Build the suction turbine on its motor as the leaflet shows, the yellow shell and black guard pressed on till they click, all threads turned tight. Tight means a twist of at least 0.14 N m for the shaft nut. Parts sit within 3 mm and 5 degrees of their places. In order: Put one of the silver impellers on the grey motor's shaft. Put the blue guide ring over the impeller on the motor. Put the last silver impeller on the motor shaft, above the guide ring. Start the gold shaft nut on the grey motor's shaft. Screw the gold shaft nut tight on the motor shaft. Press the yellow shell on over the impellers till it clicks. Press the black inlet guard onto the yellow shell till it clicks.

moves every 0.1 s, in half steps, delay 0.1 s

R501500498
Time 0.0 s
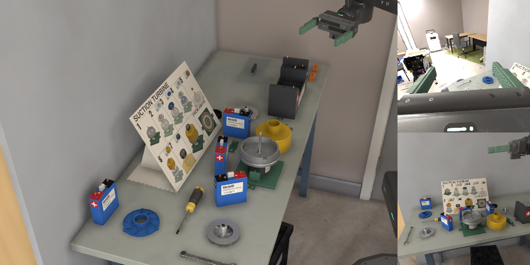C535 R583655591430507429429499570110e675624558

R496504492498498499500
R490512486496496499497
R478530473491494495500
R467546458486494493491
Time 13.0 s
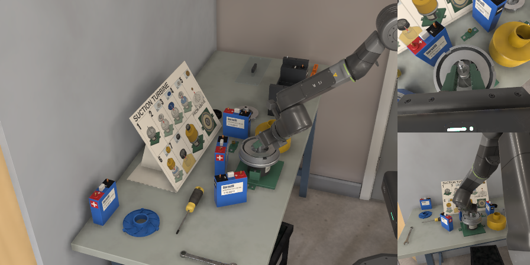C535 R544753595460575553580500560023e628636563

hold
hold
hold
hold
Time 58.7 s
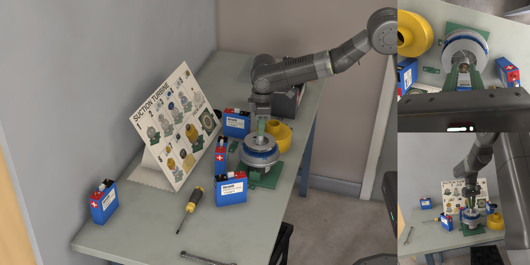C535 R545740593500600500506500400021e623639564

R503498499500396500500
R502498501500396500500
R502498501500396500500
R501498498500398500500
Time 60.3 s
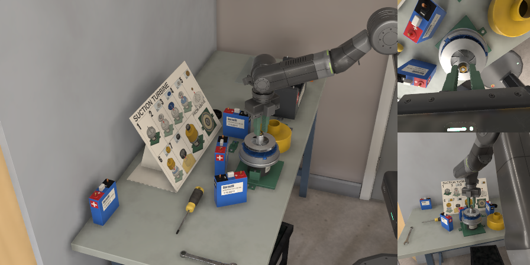C535 R546740593500600500582500557021e623639564

hold
R502498501500500500497
hold
R502498501501500498497
R502498501502506501497
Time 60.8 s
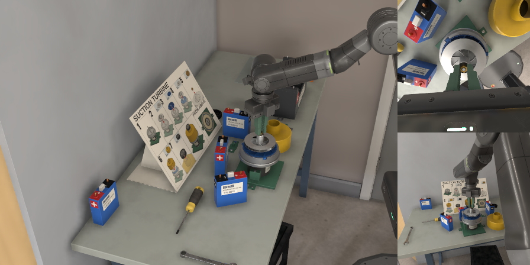C535 R545740593500600499582500557012e623639564

R502500501502534501500
R502500501500564500500
R502498501500586500500
R502498501500598500500
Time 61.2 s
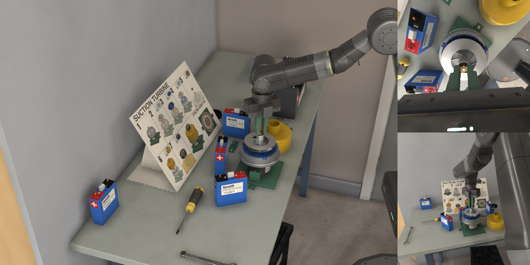C535 R545740593500600500596500528012e623639564

R504498501500602500500
R504498501500604500500
R504498501500604500500
R504498500500604500500
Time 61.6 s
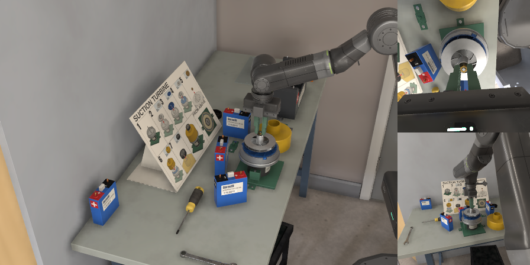C535 R545740593500600500589500453012e623639564

R504498500500604500500
R504498500500602500500
R504498500501602498500
R504498500501604498500
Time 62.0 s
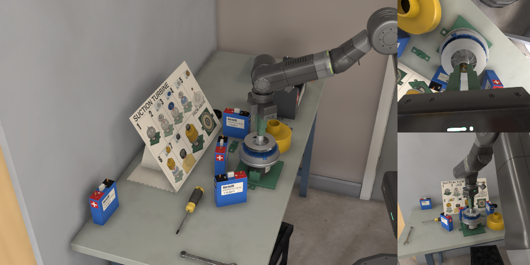C535 R545740593499600500540500408012e623639564

R504498500500604500500
R504498500500604500500
R504498500498604499500
R504498500498604499500
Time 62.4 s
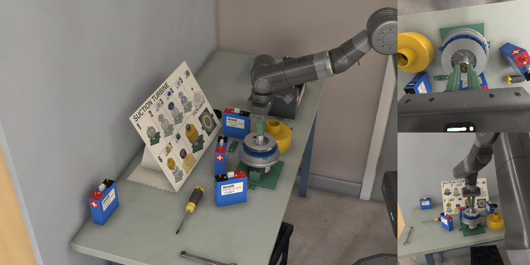C535 R545740593500600500455500411012e623639564

R504498500500602500500
R504498500500602500500
R504498500500604500500
R503498499500604500500
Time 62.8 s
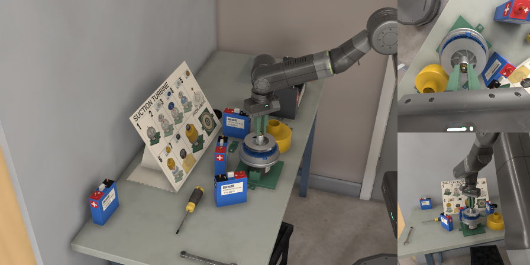C535 R545740593500600500409500458012e623639564

R503498499500604500500
R503498499500604500500
R503498499500602500500
R503498499500602500500
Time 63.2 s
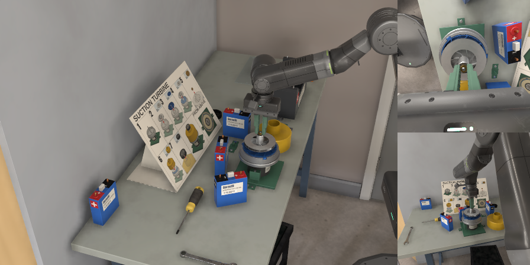C535 R545740593500600500410500543012e623639564

R503498499500604500500
R503498499500602500500
R503498499500594500500
R503498499499578502509
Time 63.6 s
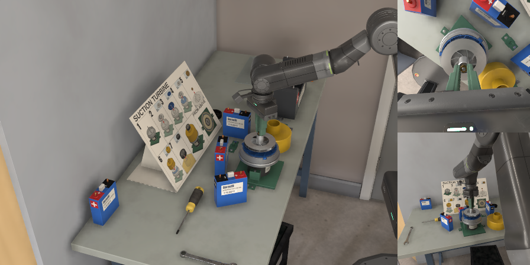C535 R545740593501600500464500593012e623639564

R503498499499546502500
R503498499500516500500
hold
hold
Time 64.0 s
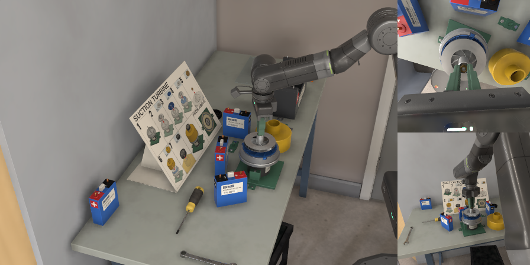C535 R545740593500600500492500600012e623639564

R503498499500500500500
hold
hold
R500498500500468500500
R502498501500432500500
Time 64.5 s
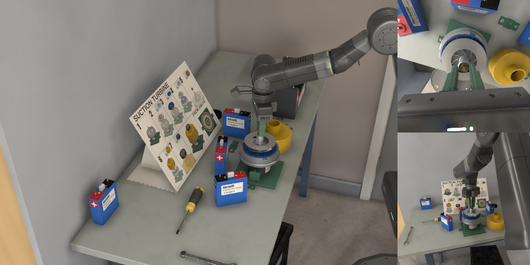C535 R546740593500600500489500599021e623639564

R502498501500412500500
R503498499500402500500
R503498499500398500500
R503498499500396500500
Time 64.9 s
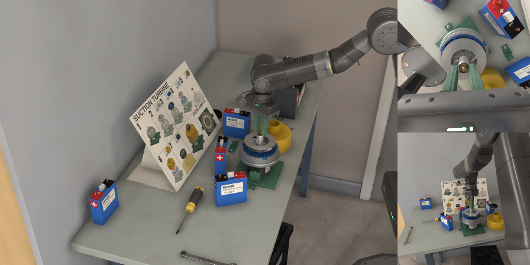C535 R545740593500600500437500577021e623639564

R500498500500396500500
R500498500500396500500
R503498499500398500500
R503498499500398500500
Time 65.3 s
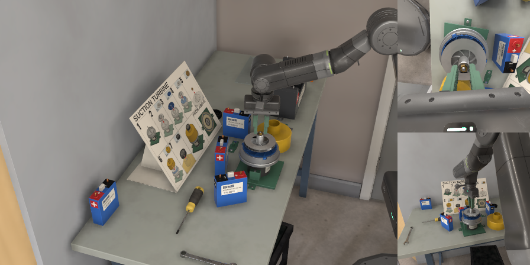C535 R545740593500600500400500501021e623639564

R503498499500396500500
R502500501500396500500
R502500501500396500500
R503498499500396500500
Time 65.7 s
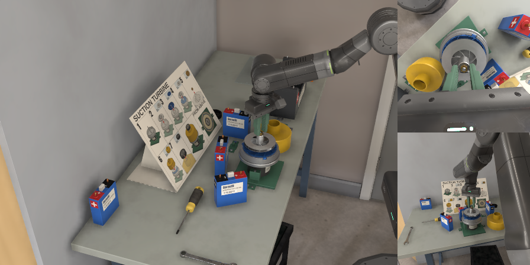C535 R545740593500600500421500438021e623639564

R503498499500398500500
R503498499500398500500
R500500500500396500500
R500498500500396500500
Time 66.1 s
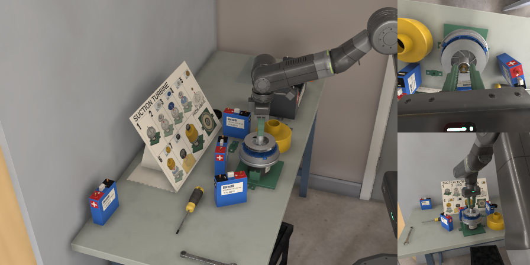C535 R546740593500600500496500400021e623639564

R503498499500396500500
R503498499500396500500
R503498499500398500500
R502500501500398500500
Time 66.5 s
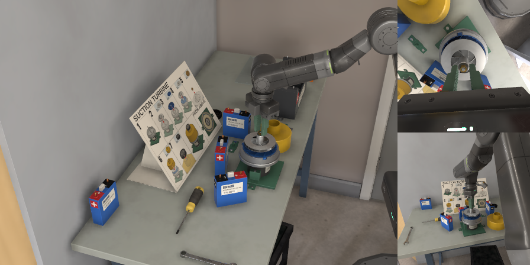C535 R545740593500600500568500426021e623639564

R502500501502396501500
R503498499502396501500
R503498499500396500500
R503500499500398500500
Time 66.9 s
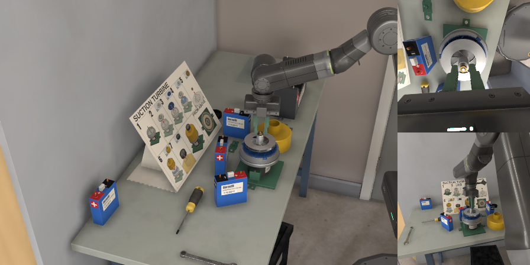C535 R546740593500600500600500495021e623639564

R500502500500408500500
R501500498500422500500
R503500499500454500500
R503498499500484500500
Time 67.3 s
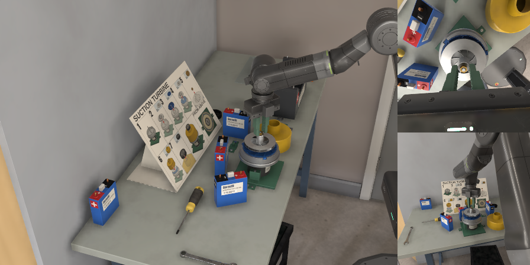C535 R545740593500600500584500554021e623639564

hold
R502498501500500500489
hold
hold
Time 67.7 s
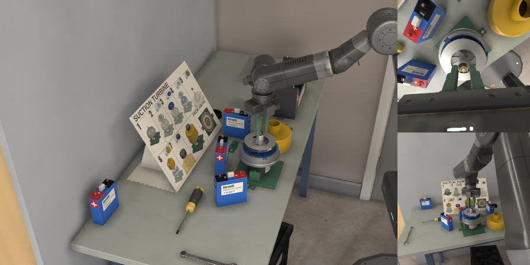C535 R545740593500600500582500557021e623639564

hold
R503498499500500500497
R503498499500500500497
R503498499500506500497
R503498499500534500500
R503498499500564500500
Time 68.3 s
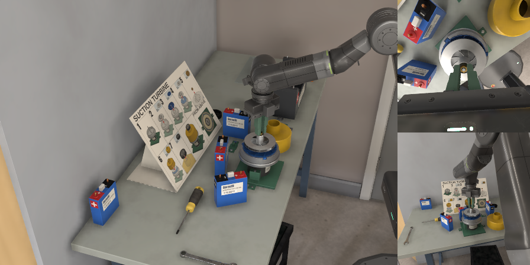C535 R545740593500600500583500556012e623639564

R503498499500586500500
R502498501500598500500
R502498501500602500500
R503498499500602500500
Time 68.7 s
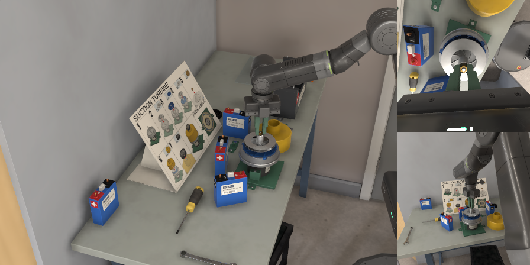C535 R545740593500600500600500500012e623639564

R504498500500604500500
R504498500500604500500
R504498500500604500500
R504498500500604500500
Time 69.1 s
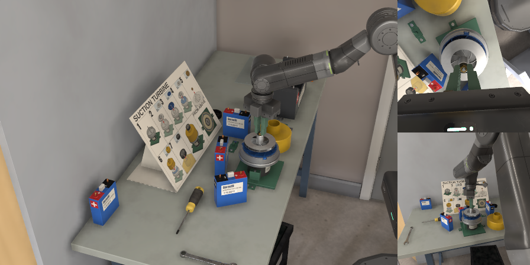C535 R545740593500600500571500430012e623639564

R504498500500602500500
R504498500500602500500
R504498500500604500500
R504498500500604500500
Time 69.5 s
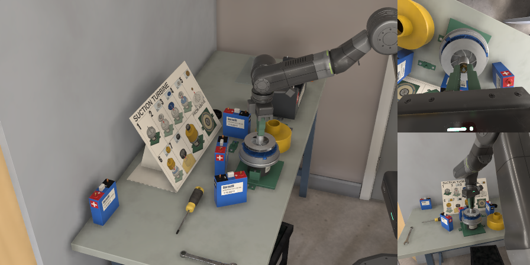C535 R545740593500600500502500400012e623639564

R504498500498604499500
R504498500498604499500
R504498500501602498500
R504498500501602498500
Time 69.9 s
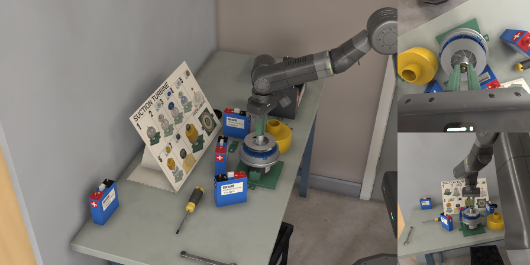C535 R545740593499600500431499427012e623639564

R503498499500604500500
R503498499500604500500
R503498499500604500500
R503498499500604500500
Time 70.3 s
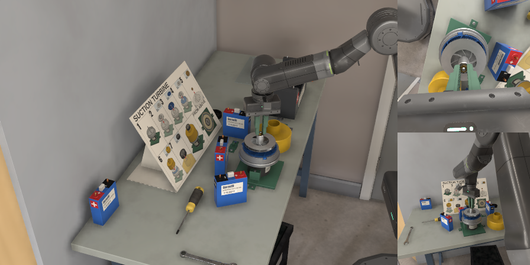C535 R545740593500600500400500496012e623639564

R503498499500602500500
R503498499499602502500
R503498499499604502500
R503498499500602500500
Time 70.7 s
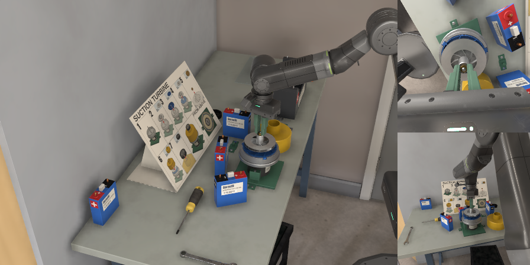C535 R545740593500600500425500566012e623639564

R503498499500594500500
R503498499500578500509
R503498499500546500500
R503498499500516500500
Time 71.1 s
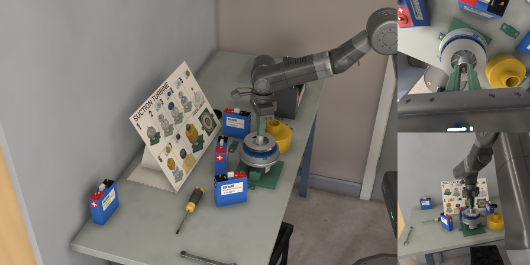C535 R545740593500600500485500599012e623639564

hold
R502498501500500500500
hold
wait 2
R501498498500466500500
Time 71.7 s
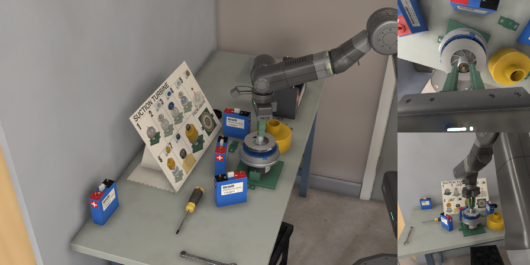C535 R545740593500600500492500600021e623639564

R503498499500430500500
R503498499500410500500
R503498499500400500500
R501498498500394500500
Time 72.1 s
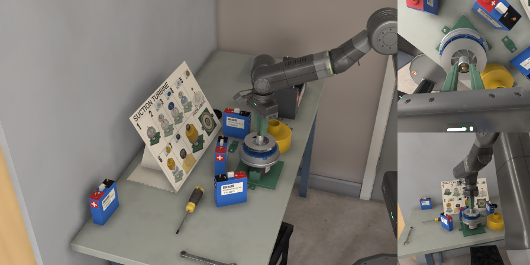C535 R546740593500600500443500582021e623639564

R503498499500394500500
R502498501500394500500
R502500501500394500500
R502500501500394500500
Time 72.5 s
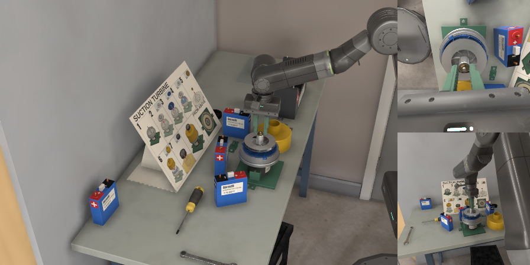C535 R545740593500600500401500517021e623639564

R503498499500394500500
R503498499500394500500
R503498499500394500500
R501498498500394500500
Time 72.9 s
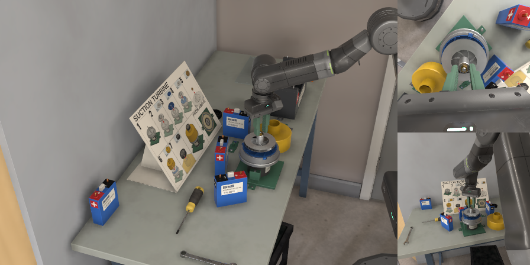C535 R546740593500600500419500442021e623639564

R501498498500394500500
R502500501500394500500
R502500501500394500500
R503498499500392500500
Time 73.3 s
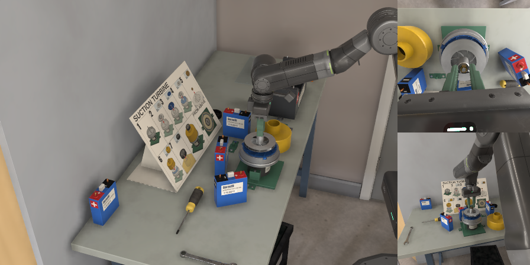C535 R545740593500600500485500401021e623639564

R503498499500392500500
R503500499502394501500
R502500501502396501500
R503500499500404500500
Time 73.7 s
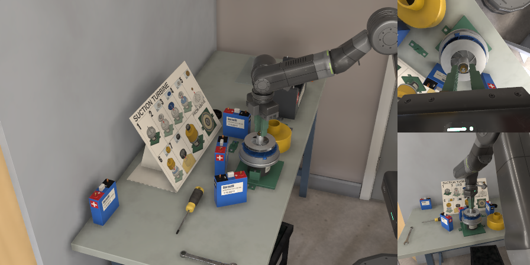C535 R546740593500600500560500420021e623639564

R502500501500420500500
R500500500500452500500
hold
R503498499
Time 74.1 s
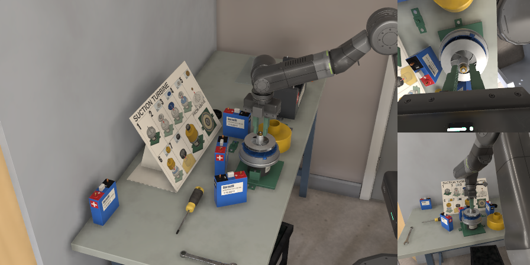C535 R545741593500600500590500457021e623639564

R503498499500500500479
hold
hold
hold
R503498499500506500500
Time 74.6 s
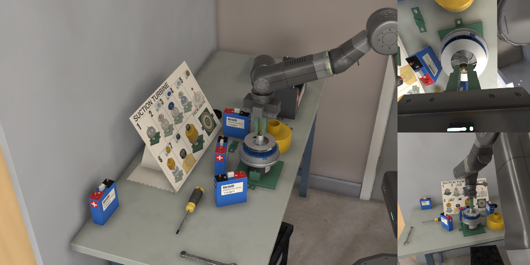C535 R545741593500600500590500457012e623639564

R503498499500532500500
R503498499500562500500
R503498499500586500500
R503498499500598500500
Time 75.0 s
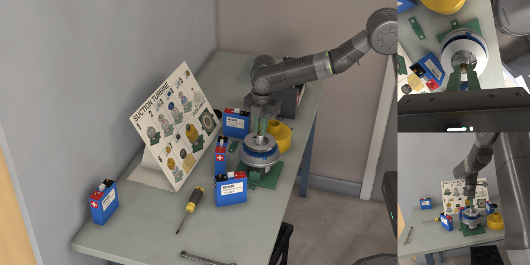C535 R545741593500600500578500437012e623639564

R503498499500600500500
R503498499500600500500
R503498499500602500500
R503498499500602500500
